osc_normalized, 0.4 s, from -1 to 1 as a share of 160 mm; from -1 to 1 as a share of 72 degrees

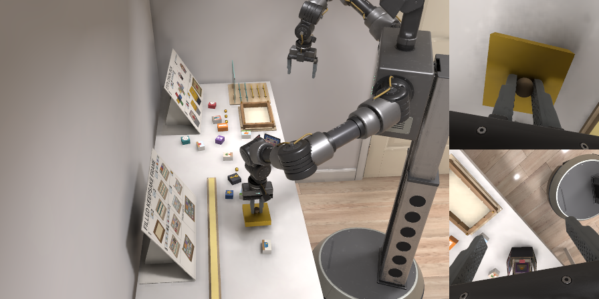R 441 -261 312, -1 0 -100, -99 11 1, 102. L 479 392 58, 0 1 -100, 93 38 0, 20. Base. Camera 182 1648 1321, 25 -76 -60, -95 -30 -2

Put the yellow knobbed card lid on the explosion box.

[0.000, 0.000, 0.000, 0.000, 0.000, 0.000, -0.86, -0.027, -0.394, 0.384, -0.002, 0.002, -0.101, 0.79, 0.000, 0.000, 0.000]
